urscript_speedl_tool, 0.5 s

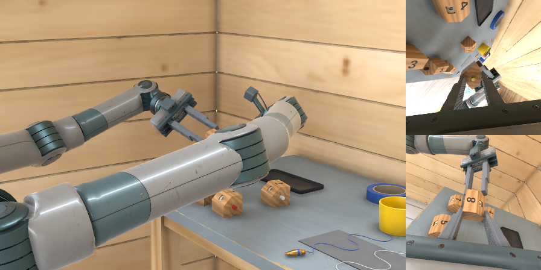R 61 408 1661, -49 46 74, 75 -21 63, 49. L 14 386 1708, 67 28 -69, 66 -66 37, 40. Camera 539, 0 22 98, 100 0 0

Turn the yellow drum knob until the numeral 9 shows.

speedl(in_tool([-0.041, 0.041, -0.014, -0.12, -0.16, 0.20]), a=5) # right
rq_move(177) # right
speedl(in_tool([-0.018, -0.022, -0.109, 0.00, 0.00, 0.00]), a=5) # left
rq_move(175) # left
